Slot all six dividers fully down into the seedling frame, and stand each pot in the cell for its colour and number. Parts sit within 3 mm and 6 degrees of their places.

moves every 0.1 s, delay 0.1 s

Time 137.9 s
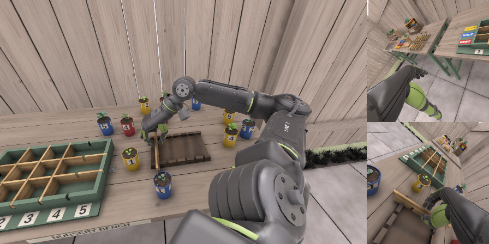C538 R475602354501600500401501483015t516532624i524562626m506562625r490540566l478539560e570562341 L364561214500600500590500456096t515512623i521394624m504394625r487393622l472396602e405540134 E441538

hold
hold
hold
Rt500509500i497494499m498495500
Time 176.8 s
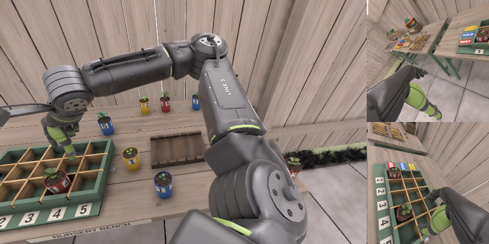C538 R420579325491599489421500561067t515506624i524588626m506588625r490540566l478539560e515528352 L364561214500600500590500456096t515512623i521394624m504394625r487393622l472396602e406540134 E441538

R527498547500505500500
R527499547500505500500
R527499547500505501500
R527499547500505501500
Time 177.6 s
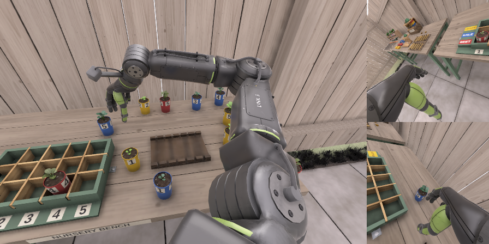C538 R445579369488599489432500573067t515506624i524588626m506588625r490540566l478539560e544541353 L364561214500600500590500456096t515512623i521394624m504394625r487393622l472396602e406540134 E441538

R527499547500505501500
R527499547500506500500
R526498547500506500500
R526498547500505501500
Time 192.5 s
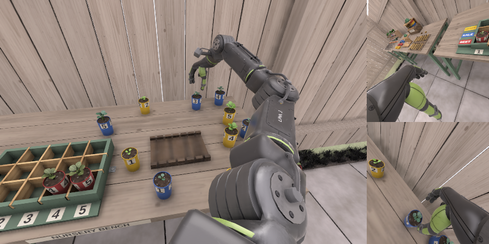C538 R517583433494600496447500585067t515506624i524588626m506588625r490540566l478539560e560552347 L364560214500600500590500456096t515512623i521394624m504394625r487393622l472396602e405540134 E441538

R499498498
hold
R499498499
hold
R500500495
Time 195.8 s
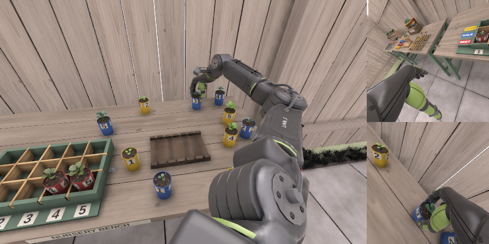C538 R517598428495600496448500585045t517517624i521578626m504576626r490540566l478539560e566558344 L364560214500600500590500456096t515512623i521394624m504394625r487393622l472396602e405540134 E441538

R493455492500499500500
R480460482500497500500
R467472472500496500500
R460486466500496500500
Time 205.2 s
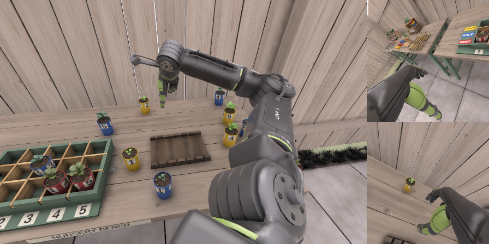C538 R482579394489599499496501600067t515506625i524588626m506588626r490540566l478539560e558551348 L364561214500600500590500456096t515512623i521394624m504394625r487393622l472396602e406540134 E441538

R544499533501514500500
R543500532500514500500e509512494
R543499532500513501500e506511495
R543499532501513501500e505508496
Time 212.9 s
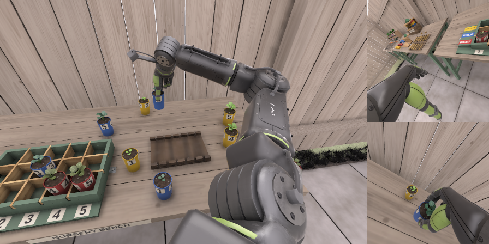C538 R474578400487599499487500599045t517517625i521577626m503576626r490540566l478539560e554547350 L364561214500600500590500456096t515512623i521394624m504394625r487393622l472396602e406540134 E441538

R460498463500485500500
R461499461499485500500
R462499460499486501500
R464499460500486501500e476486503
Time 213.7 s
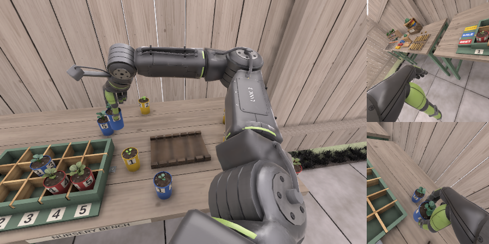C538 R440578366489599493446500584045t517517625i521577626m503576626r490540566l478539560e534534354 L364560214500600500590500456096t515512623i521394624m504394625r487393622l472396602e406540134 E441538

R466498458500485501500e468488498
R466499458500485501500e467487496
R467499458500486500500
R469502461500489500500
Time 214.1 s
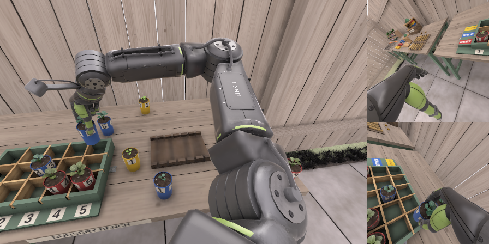C538 R423578346491599490427500568045t517517625i521577626m503576626r490540566l478539560e520529353 L364561214500600500590500456096t515512623i521394624m504394625r487393622l472396602e406540134 E441538

R473505466499492501500
R482509478499496501500
R492511489
R498507496
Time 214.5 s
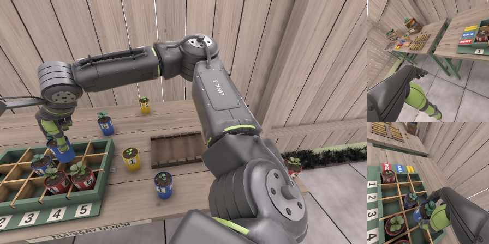C538 R412580333492599489419500559045t517517625i521577626m503576626r490540566l478539560e507527351 L364561214500600500590500456096t515512623i521394624m504394625r487393622l472396602e406540134 E441538

R501502499
hold
hold
hold
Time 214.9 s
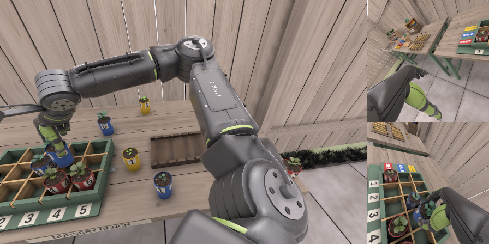C538 R410583331492599488419500559045t517517625i521577626m503576626r490540566l478539560e505528351 L364561214500600500590500456096t515512623i521394624m504394625r487393622l472396602e406540134 E441538

hold
R502499501
R503499501
Re501497499
hold
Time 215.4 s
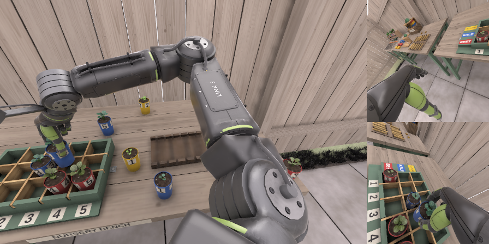C538 R411583331492599488419500559045t517517625i521577626m503576626r490540566l478539560e506528351 L364561214500600500590500456096t515512623i521394624m504394625r487393622l472396602e406540134 E441538

hold
hold
hold
hold
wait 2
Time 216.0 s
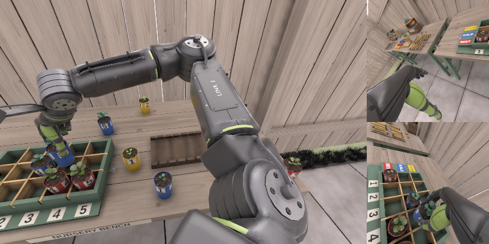C538 R411583331492599488419500559045t517517625i521577626m503576626r490540566l478539560e506527351 L364561214500600500590500456096t515512623i521394624m504394625r487393622l472396602e406540134 E441538

hold
R502506500
R503514499
R502521499
R501524500
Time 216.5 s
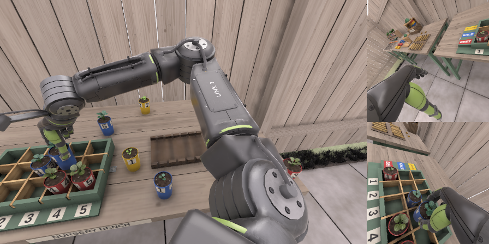C538 R411587331492599488419500559045t517517625i521577626m503576626r490540566l478539560e506529351 L364561214500600500590500456096t515512623i521394624m504394625r487393622l472396602e406540134 E441538

R501520500
R502514500
R502509500
R501505500
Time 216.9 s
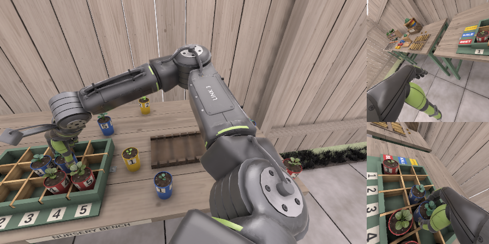C538 R411596331492599488419500559045t517517625i521577626m503576626r490540566l478539560e505533352 L364561214500600500590500456096t515512623i521394624m504394625r487393622l472396602e406540134 E441538

R501502500
hold
R501500500
hold
Rt500503500i500499500m500498500
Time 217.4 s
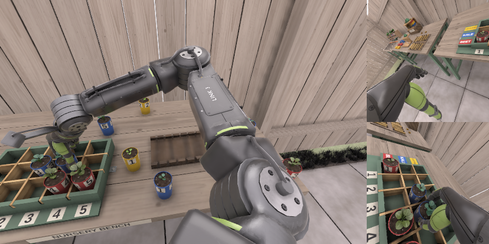C538 R411597331492599489419500559045t517517625i521577626m503576626r490540566l478539560e504534352 L364561214500600500590500456096t515512623i521394624m504394625r487393622l472396602e406540134 E441538

Rt500501500m500499500
Rt500499500i500501500m500501500
Rt500497500i500503500m500503500
Rt500495500i500506500m500505500
Rt499492499i501507499m501508499
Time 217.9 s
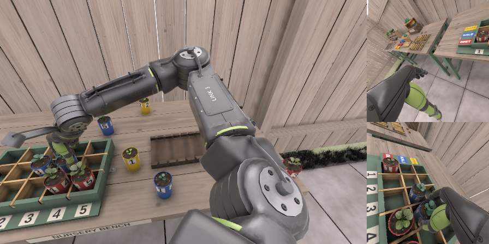C538 R411597331492599489419500559049t517515625i522580626m503578626r490540566l478539560e504534352 L364561214500600500590500456096t515512623i521394624m504394625r487393622l472396602e406540134 E441538

Rt499494499i501504499m502506499
Rt499497499i501502499m502503499
Rt499500500i501500500
Rm501500500
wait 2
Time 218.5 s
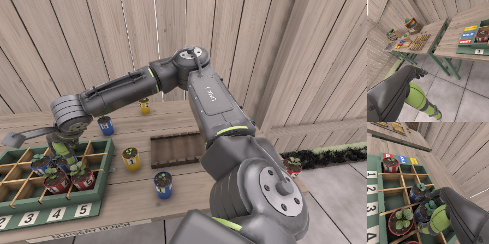C538 R411597331492599489419500559061t515509624i523585626m506585625r490540566l478539560e504534352 L364561214500600500590500456096t515512623i521394624m504394625r487393622l472396602e406540134 E441538

R501491500t500497500i500503500m500503500e500493498
R501481500
R501469501t500497500
R502463506
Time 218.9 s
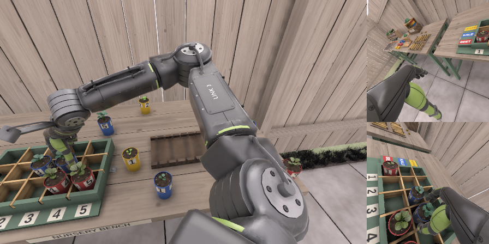C538 R411594331492599489419500559065t515507624i523587626m506587625r490540566l478539560e505531352 L364561214500600500590500456096t515512623i521394624m504394625r487393622l472396602e406540134 E441538

R504466520
R506474535e517496502
R508486546499499501500e520503504
R508494550
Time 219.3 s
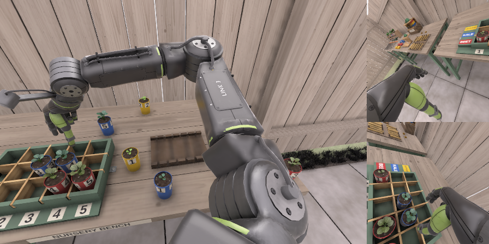C538 R412579342492599488419500559067t515506625i523588626m506588625r490540566l478539560e510528352 L364561214500600500590500456096t515512623i521394624m504394625r487393622l472396602e406540134 E441538

R509499551499500501500
R508499550499501502500
R508499550499501502500
R508499549499500501500e503506502
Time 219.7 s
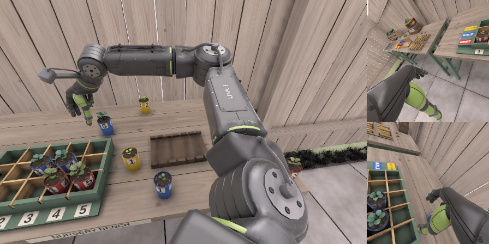C538 R415579361490599486419500559067t515506625i523588626m506588625r490540566l478539560e517533354 L364560214500600500590500456096t515512623i521394624m504394625r487393622l472396602e406539134 E441538

R507501545
R506503537500500501500
R504507524
R503508513
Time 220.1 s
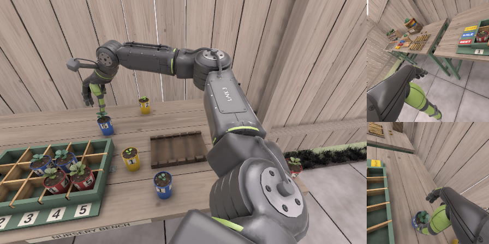C538 R419580381489598485419500559067t515506625i523588626m506588625r490540566l478539560e517536355 L364560214500600500590500456096t515512623i521394624m504394625r487393622l472396602e406540134 E441538

R501505505
hold
hold
hold
hold
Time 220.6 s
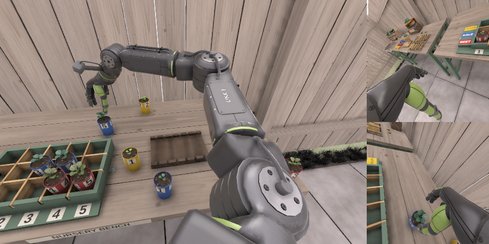C538 R419583384489598485419500559067t515506625i523588626m506588625r490540566l478539560e517538355 L364560214500600500590500456096t515512623i521394624m504394625r487393622l472396602e406540134 E441538

hold
R501498498
hold
R501499499
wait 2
R503504497
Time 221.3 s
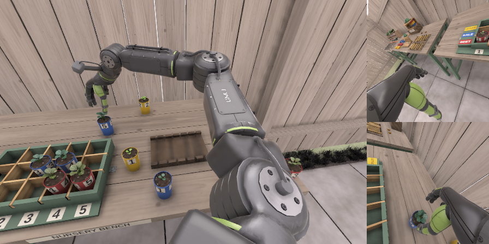C538 R419583383489598485419500559067t515506625i523588626m506588625r490540566l478539560e517537355 L364560214500600500590500456096t515512623i521394624m504394625r487393622l472396602e406540134 E441538

R506511495499500500500
R506520496
R504526498
R502526499e501506501
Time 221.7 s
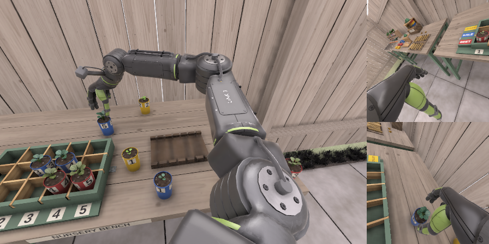C538 R420587382489598484419500559067t515506625i523588626m506588625r490540566l478539560e519539356 L364560214500600500590500456096t515512623i521394624m504394625r487393622l472396602e406540134 E441538

R501521500
R500515499
R501511499
hold
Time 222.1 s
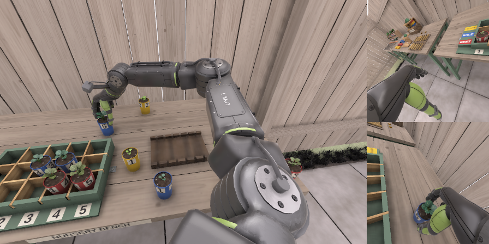C538 R421598382489598484419500559067t515506625i523588626m506588625r490540566l478539560e519542356 L364560214500600500590500456096t515512623i521394624m504394625r487393622l472396602e406540134 E441538

hold
hold
Rt501510500i498495500m498496500
hold
Rt501510500i499495500
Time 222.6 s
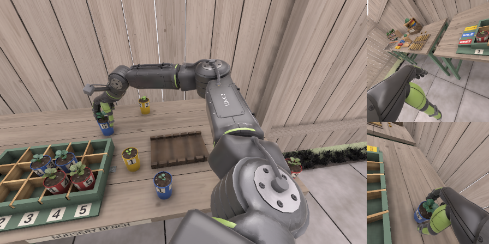C538 R421599382489598484419500559064t515508625i523586626m505587625r490540566l478539560e519543356 L364560214500600500590500456096t515512623i521394624m504394625r487393622l472396602e406540134 E441538

Rt501507500i500495500m499497500
Rm500497500
Ri500496500m500497500
Rt500502500i499496500m500497501
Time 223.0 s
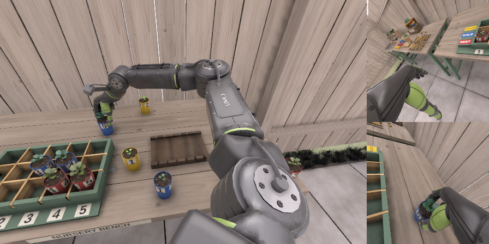C538 R421599382489598484419500559048t517518625i522580626m504582625r490540566l478539560e519543356 L364560214500600500590500456096t515512623i521394624m504394625r487393622l472396602e406540134 E441538

Ri499496500m500497501
Rm500497500
Rm500496500
Rm500496500
Rt500503499m500496499
hold
R501492499
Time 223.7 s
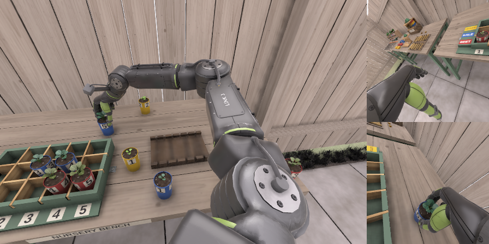C538 R421599382489598484419500559045t517517625i521578626m504576626r490540566l478539560e519543356 L364560214500600500590500456096t515512623i521394624m504394625r487393622l472396602e406540134 E441538

R501482499
R501469498
R501461496
R503459485
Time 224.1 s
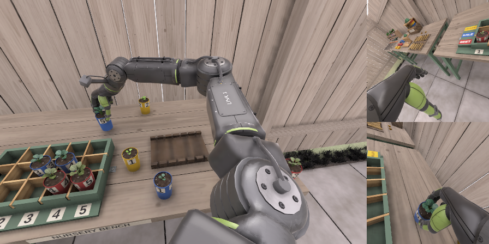C538 R421590381489598484419500559045t517517624i521578626m504576626r490540566l478539560e520541356 L364560214500600500590500456096t515512623i521394624m504394625r487393622l472396602e406540134 E441538

R504464472e508484497
R506477460e511486497
R507490453
R508498451
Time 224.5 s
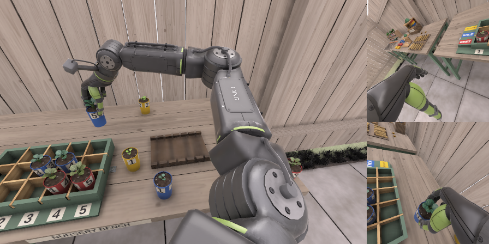C538 R422578368489598484419500559045t517517624i521578626m504576626r490540566l478539560e523535355 L364560214500600500590500456096t515512623i521394624m504394625r487393622l472396602e406539134 E441538

R508499451
R507500451
R507500451500499499500
R507503456e496492498
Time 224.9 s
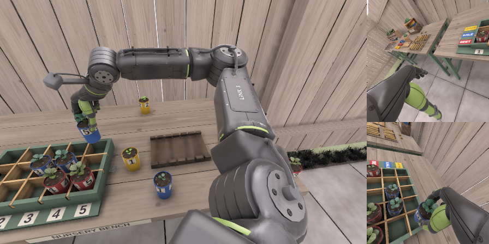C538 R425578350488598485419500559045t517517624i521578626m504576626r490540566l478539560e526534354 L364560214500600500590500456096t515512623i521394624m504394625r487393622l472396602e406539134 E441538

R506507464
R504510476
R502511488
R501507496
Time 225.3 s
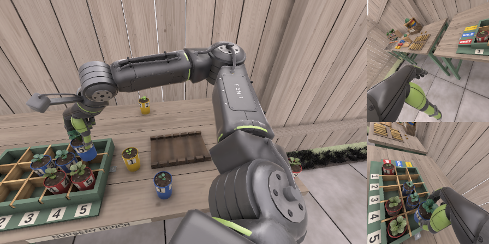C538 R427581334489598485419500558045t517517624i521578626m504576626r490540566l478539560e524532354 L364561214500600500590500456096t515512623i521394624m504394625r487393622l472396602e406540134 E441538

hold
hold
hold
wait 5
R502506499
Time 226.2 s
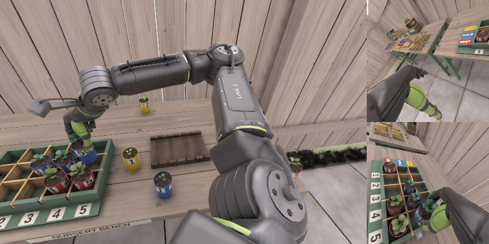C538 R427583333489598484419500558045t517517624i521578626m504576626r490540566l478539560e524532354 L364561214500600500590500456096t515512623i521394624m504394625r487393622l472396602e406540134 E441538

R503514499
R503521499
R502523499
R501519500
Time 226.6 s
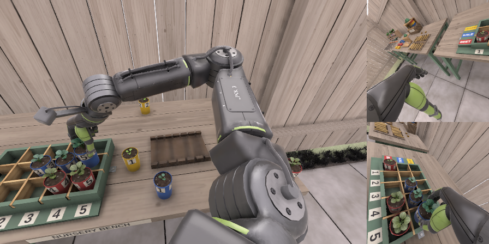C538 R427588333489598485419500558045t517517624i521578626m504576626r490540566l478539560e524535355 L364561214500600500590500456096t515512623i521394624m504394625r487393622l472396602e406540134 E441538

R501513500
R501509500
R501506499e499499500
hold
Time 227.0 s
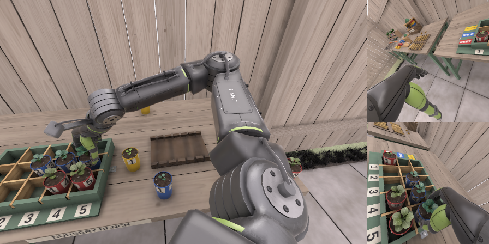C538 R427596333489598485419500558045t517517624i521578626m504576626r490540566l478539560e523538355 L364561214500600500590500456096t515512623i521394624m504394625r487393622l472396602e406540134 E441538

R501499500
R501499500
hold
Rt500503500
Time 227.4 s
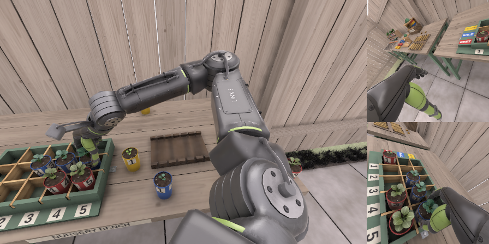C538 R427596333489598485419500558045t517517624i521578626m504576626r490540566l478539560e523537355 L364561214500600500590500456096t515512623i521394624m504394625r487393622l472396602e406540134 E441538

Rt500501500i500499500m500499500
Rt500499500i500501500m500501500
Rt500497500i500504500m500504500
Rt500495500i500506500m500506500
Rt499494500i501505500m501507500
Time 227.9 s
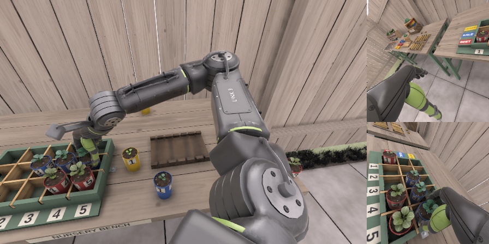C538 R427596333489598485419500558050t517514624i521580626m504579626r490540566l478539560e523537355 L364561214500600500590500456096t515512623i521394624m504394625r487393622l472396602e406540134 E441538

Ri502503500m502505500
hold
Rt499499500
Ri501500500m501500500
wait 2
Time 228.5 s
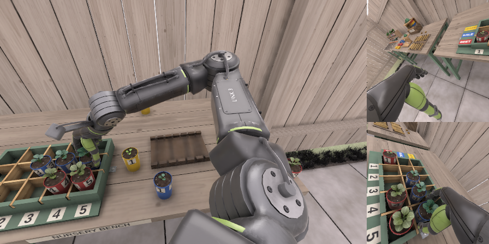C538 R427596333489598485419500558060t515509624i523584626m506585626r490540566l478539560e523537355 L364561214500600500590500456096t515512623i521394624m504394625r487393622l472396602e406540134 E441538

hold
hold
R501500500
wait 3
R501490500t500497500i500504500m500504500
